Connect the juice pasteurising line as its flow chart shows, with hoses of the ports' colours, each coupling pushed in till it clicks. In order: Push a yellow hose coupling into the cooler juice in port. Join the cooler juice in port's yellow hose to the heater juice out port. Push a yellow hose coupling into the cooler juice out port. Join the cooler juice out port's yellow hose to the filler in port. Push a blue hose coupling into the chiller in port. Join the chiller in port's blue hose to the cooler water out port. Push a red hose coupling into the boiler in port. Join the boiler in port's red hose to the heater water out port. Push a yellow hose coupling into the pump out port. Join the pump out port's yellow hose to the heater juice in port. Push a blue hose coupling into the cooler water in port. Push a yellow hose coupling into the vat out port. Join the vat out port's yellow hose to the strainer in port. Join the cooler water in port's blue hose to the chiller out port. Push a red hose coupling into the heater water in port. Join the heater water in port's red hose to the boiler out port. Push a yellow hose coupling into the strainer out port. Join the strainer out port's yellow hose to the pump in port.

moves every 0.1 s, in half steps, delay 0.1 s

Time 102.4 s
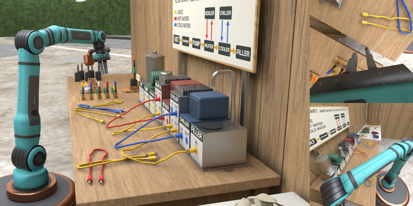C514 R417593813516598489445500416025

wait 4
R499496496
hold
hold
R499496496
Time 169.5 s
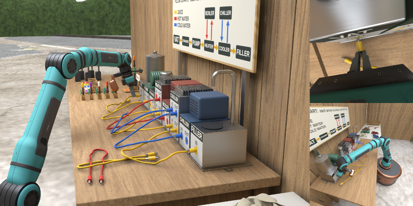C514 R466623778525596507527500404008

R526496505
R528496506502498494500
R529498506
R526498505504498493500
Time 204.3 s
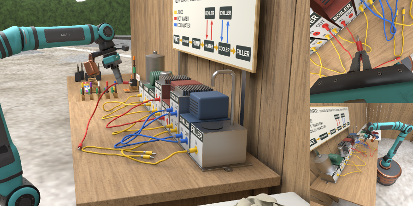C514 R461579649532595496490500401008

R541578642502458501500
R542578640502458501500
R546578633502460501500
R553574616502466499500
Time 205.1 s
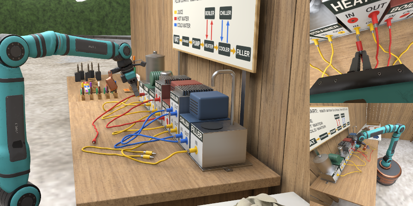C514 R479602685531595508524500403008

R539516511
R520508503
R508502500
hold
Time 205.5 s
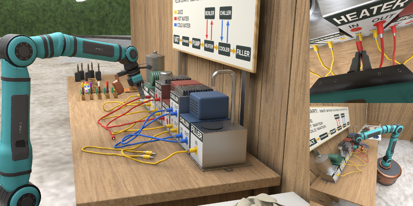C514 R484604686531595508524500403008

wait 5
R499496496
hold
hold
hold
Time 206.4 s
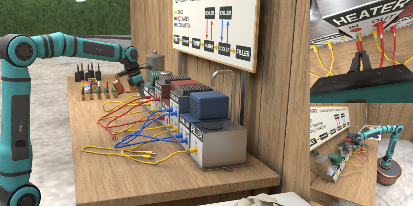C514 R484604686531595508524500403008

R506498500
R515498500501498498500
R520498502
R520496502
R518496503
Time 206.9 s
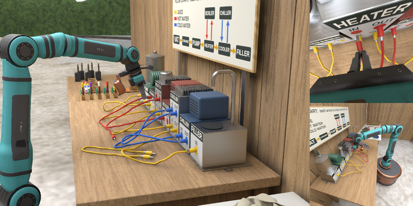C514 R486605686532594508525500403008

R516496502
hold
hold
R502496499
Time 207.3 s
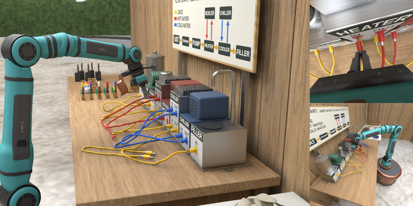C514 R488604687532595508525500403008

hold
hold
R510498501
R518498503
R524496505501500496500
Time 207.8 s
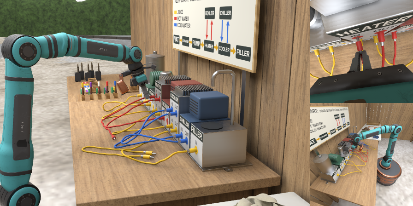C514 R489604687531595508525500403008

R526496505
R526496505502500494500
R528498506
hold
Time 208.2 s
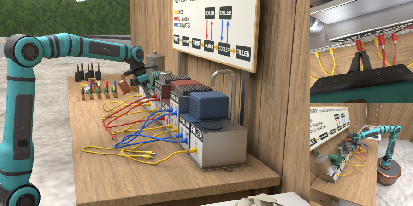C514 R491604688531595508525500403008

hold
R514498502
R506498500
R499498498501500496500
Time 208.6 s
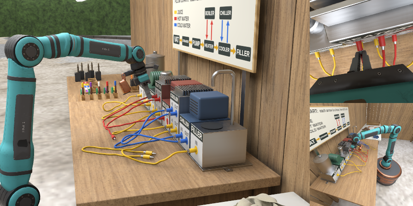C514 R491604688531595508525500403008

R493498496
R493498496
hold
hold
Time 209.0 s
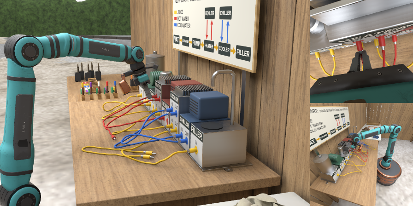C514 R491604688532594508525500403008

R497496497
R497496497500500500500
hold
hold
R497496497500500500517
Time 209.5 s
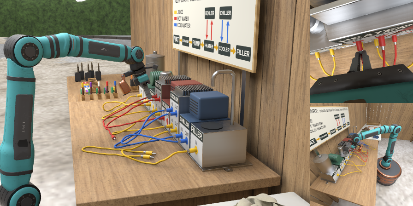C514 R491604688533594508525500403008

hold
hold
hold
hold
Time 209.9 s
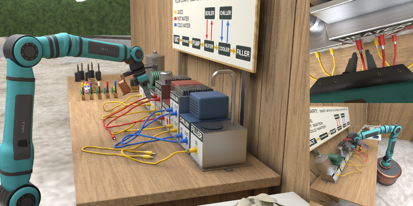C514 R491604688533594508525500403025

R495490496
R489480495
R481464493
R476450489501502502500
R461454475501514502500
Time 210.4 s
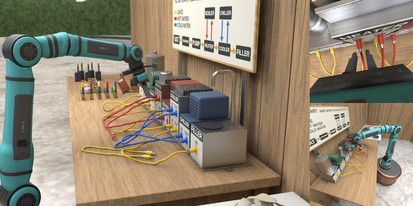C514 R489601687533594508525500403025

R444470455499526502500
R424496431500544500500
R409520410500558500500
R403538394499572502500
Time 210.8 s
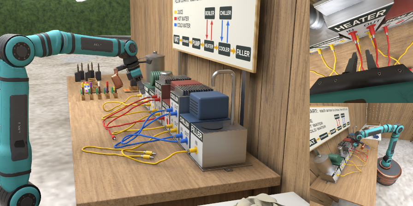C514 R482597682533594505513500401025

R403550386499582502500
R409552379499590502500
R415552374501594502500
R418546371501598502500
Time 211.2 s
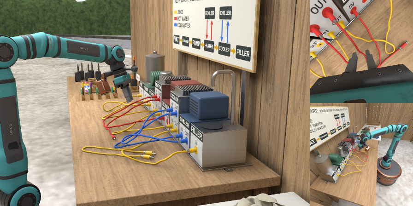C514 R465605662530595489464500407025

R420542370501602502500
R427546376501598502500
R436556387499590502500
R452558410499572502500
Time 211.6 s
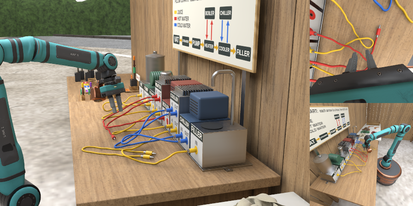C514 R452613641519595476420501440025

R466554436499552502500
R481536464500530500500
R490518483500514500500
hold
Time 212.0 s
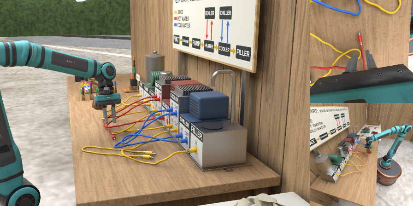C514 R447622631511595472406500465025

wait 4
R500498500
hold
hold
hold
R507514483500500500497
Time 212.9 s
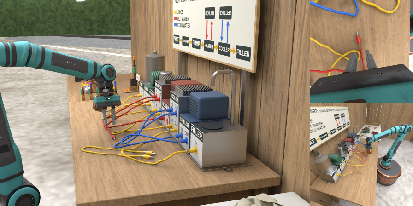C514 R447622631511595472406500466025

R513530468500498500500
R519546455
R519554455
R514550464
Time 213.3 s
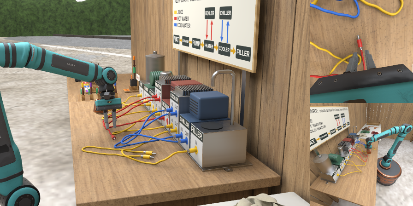C514 R449626627510595472406500466022

R508542477
R504524487
R500512494
hold
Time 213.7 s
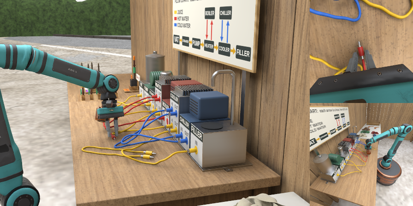C514 R451634622511595472406500466022

hold
hold
R498498499500500500478
hold
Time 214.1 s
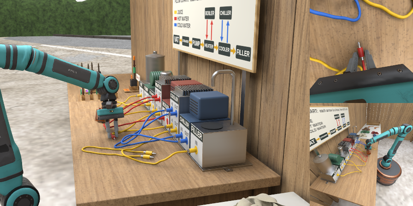C514 R451634622511595472406500465022

hold
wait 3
R500486500
R502470501500496500500
R508446500500482500500
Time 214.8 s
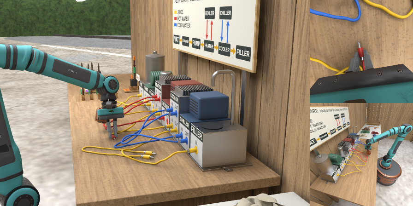C514 R451634622511595471406500465014

R516426502500464500500
R528412504498440499500
R540404507498420499500
R553410513499406498500
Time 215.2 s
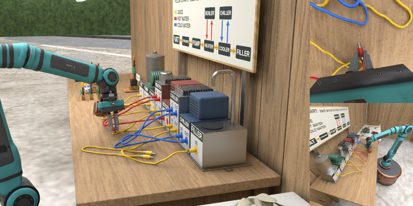C514 R453624623515595474413500450014

R564424518499400498500
R582454527499398498500
R597484538499396498500
R614514546499398498500
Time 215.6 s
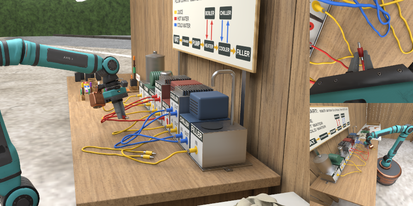C514 R465611626528595487458500409014

R622532553499402496500
R623542551501416496500
R616546545501434496500
R600544534501458498500
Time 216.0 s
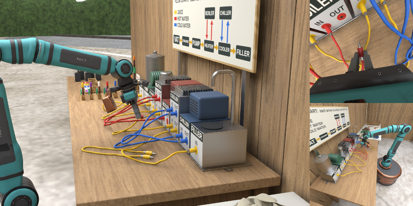C514 R483615634532595501505500400014

R582538525501478498500
R560526517
R540516511
R521508506
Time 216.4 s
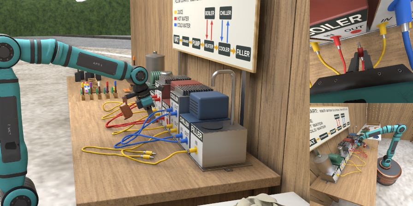C514 R498622639532595507523500403014

hold
hold
hold
R506498502501498498500
R514498502501496496500
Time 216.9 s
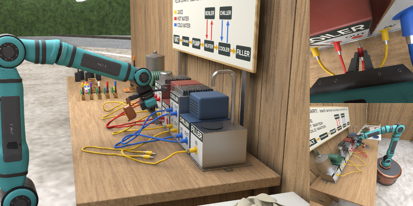C514 R500623639532594508523500403014

R520498503
R522498504
R519498505
R515498504
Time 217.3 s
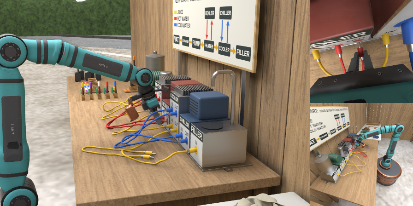C514 R503623640533594508525500403014

hold
hold
hold
R512498501
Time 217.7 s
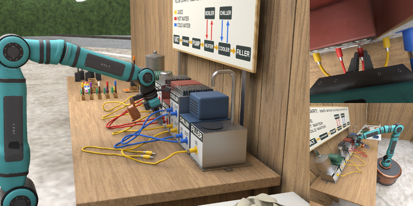C514 R505623640533594508525500403014

R520498503501498496500
R526498505
R528498506
R529498508502500494500
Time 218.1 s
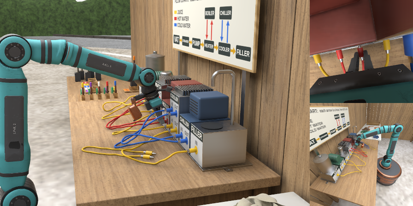C514 R507623641532594508526500403014

R531498509
R529498508503500490500
R521498506
R512498503
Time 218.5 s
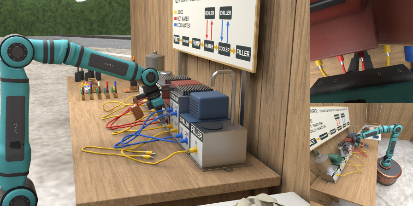C514 R508623641532594508525500403014

R506498502502500492500
R498498499502500494500
R492498498501500496500
R492498498
